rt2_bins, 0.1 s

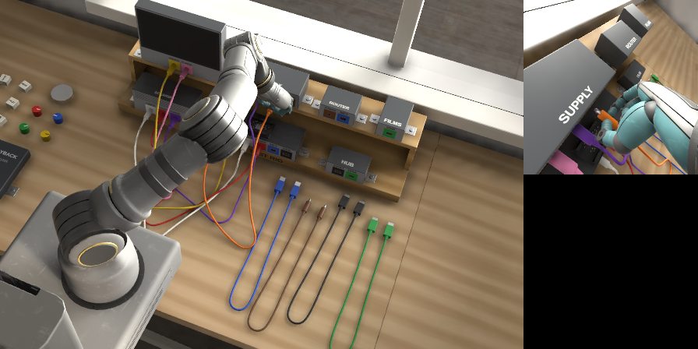R 565 -122 906, 15 26 -95, 4 -96 -26, 1, tips 15 29 90, 16 46 92, 5 37 53. Base. Camera -397 -458 2160, 53 19 -83, 39 -92 4

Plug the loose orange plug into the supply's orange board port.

0 130 129 127 128 128 128 255 128 128 128 128 128 128 128 128 128 128 128 128
